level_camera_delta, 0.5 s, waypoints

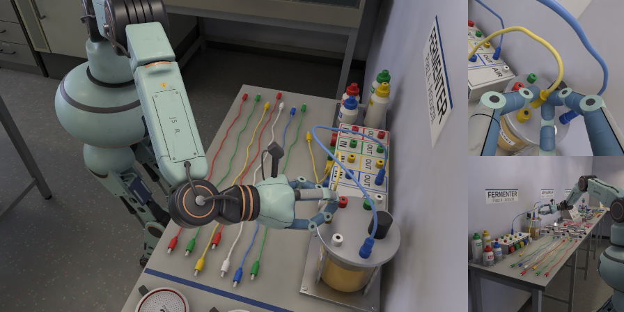R 170 525 433, 95 23 22, 24 -9 -97, 6, tips 0 -17 146, 6 6 142, -6 6 143. Base. Camera 756, -1 69 72, 100 1 0

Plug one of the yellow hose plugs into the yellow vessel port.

R501506499496499505501t500522488i483488487m519486485 B500500500
